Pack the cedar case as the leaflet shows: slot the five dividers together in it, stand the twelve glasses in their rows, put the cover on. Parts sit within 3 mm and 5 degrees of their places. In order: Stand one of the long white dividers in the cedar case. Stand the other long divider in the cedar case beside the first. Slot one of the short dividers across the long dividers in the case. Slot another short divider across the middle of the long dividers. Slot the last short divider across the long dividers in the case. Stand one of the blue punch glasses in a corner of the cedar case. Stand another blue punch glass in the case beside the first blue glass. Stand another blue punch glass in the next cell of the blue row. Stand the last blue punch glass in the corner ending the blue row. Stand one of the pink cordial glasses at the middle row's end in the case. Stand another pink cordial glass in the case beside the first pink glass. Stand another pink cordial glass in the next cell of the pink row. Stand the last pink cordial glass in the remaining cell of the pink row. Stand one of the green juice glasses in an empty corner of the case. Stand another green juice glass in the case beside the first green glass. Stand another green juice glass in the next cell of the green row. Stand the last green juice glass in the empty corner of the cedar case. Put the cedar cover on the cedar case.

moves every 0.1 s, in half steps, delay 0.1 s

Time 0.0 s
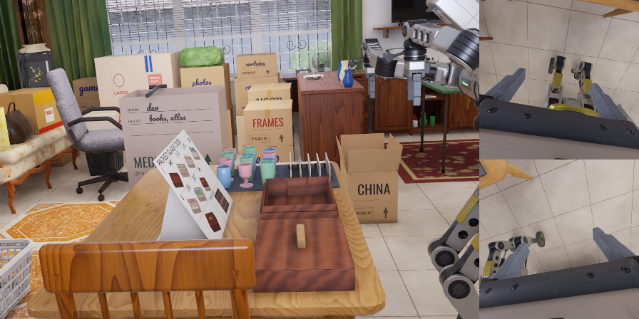C515 R641588836500600500517500599110e640549766 L633569664500600500517500599110e644526593

hold
B500500505
B500500517
B500500532
R497500497 L500500497 B500500547
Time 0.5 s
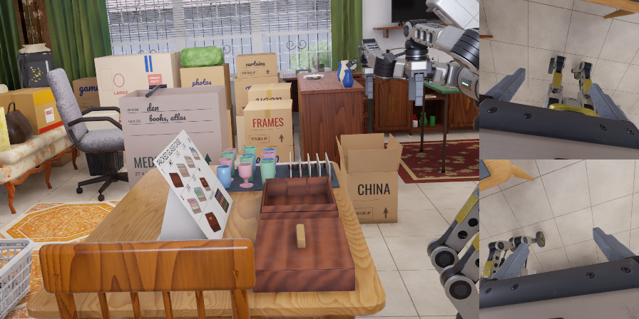C515 R634588833500600500512500599110e636549762 L634569660500600500512500599110e649526590

B500500558
B500500565
B500500568
R500500500 B500500566
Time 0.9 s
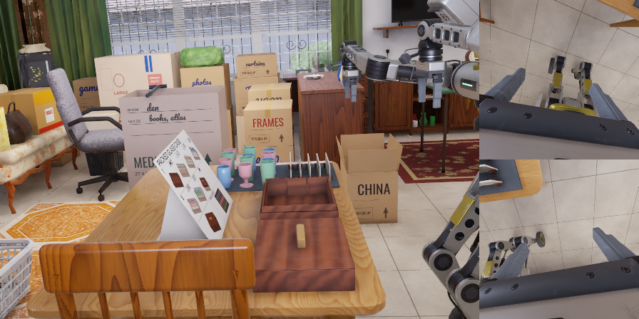C515 R608588814500600500492500600110e624549746 L642569645500600500493500600110e670527579

B500500560
B500500551
B500500539
R501500501 B500500523
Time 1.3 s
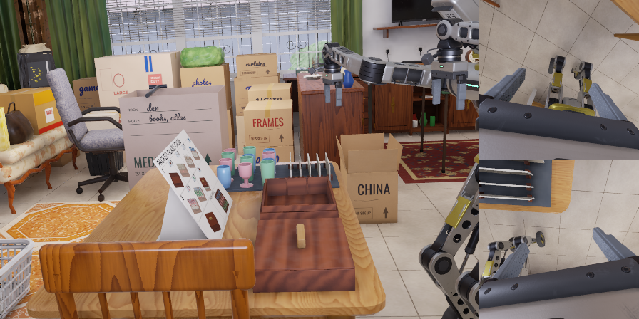C515 R590588796500600500477500597110e616549731 L650569634500600500477500597110e688527574

B501500508
R501500504 L499500501 B509500500
L499500501 B521500499
B534500500
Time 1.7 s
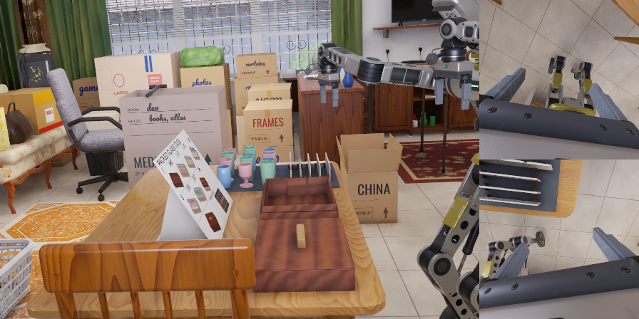C515 R585587794500600500475500597110e611549729 L647569632499600500476500597110e686526572

B545500500
B554500500
B560500500
B562500500
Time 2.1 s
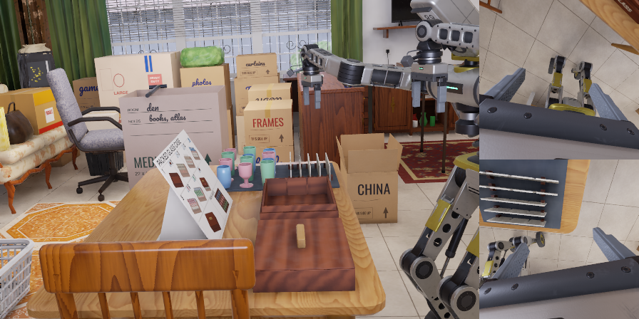C515 R562588788500600500475500597110e589549723 L625569627500600500476500597110e664526567

B561500500
B557500500
B551500500
B543500500
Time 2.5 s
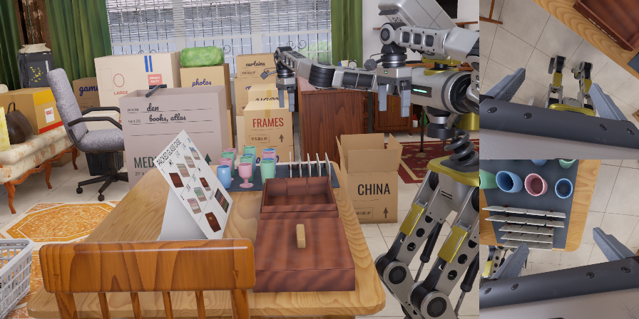C515 R537588782500600500475500597110e565549717 L600569620500600500476500597110e639526561

B532500500
B519500500
B507500498
B500500488
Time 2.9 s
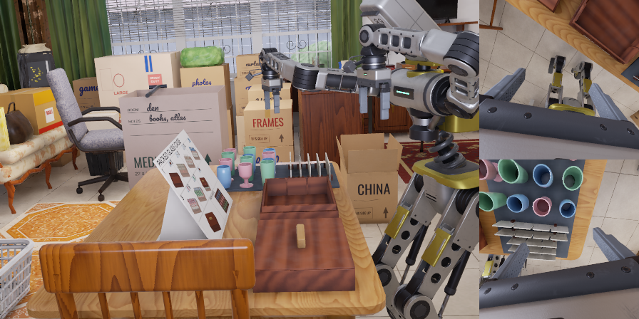C515 R528588779500600500476500597110e555549715 L590569618500600500476500597110e629526558

B499500471
R501500501 L499500501 B500500456
R500502503 L497500503 B501500452
R501500501 B501500461
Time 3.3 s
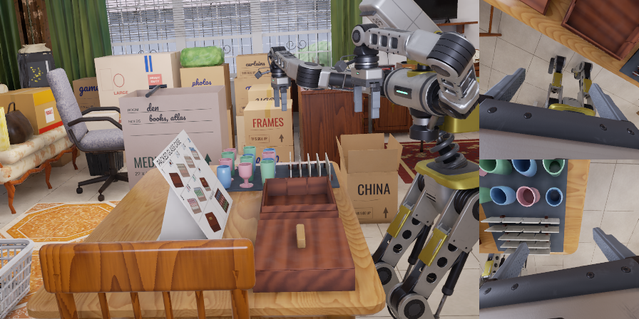C515 R541588794500600500487500599110e561549726 L584569626500600500487500599110e616526562

B500500478
hold
R497500497
hold
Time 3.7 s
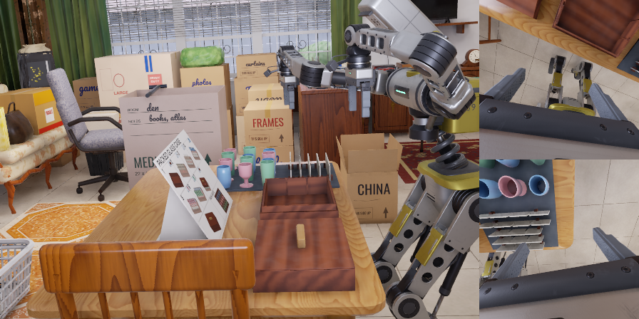C515 R546588798500600500491500600110e563549729 L583569629500600500491500600110e611526564

hold
L501500499
hold
hold
